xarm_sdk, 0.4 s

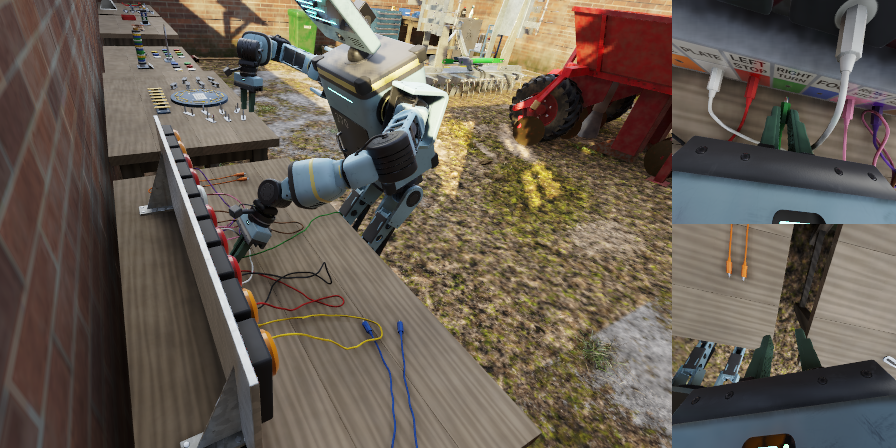R 385 -323 226, 8 2 -100, 42 -91 1, 32. L 624 322 41, 56 0 -83, 0 -100 0, 12. Base. Camera 787 1077 686, -43 -70 -57, -88 47 9
right.set_servo_cartesian([385.2, -322.8, 226.2, 179.3, -4.5, 24.8])
right.set_gripper_position(246)
left.set_servo_cartesian([624.4, 321.7, 41.3, 179.8, -33.9, 0.1])
left.set_gripper_position(91)
base.move(0.0, 0.0, 0.0)

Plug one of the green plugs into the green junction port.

left.set_servo_cartesian([642.9, 322.8, 41.2, 179.8, -33.9, 0.1])
left.set_gripper_position(0)
base.move(0.0, 0.1, 0.0)
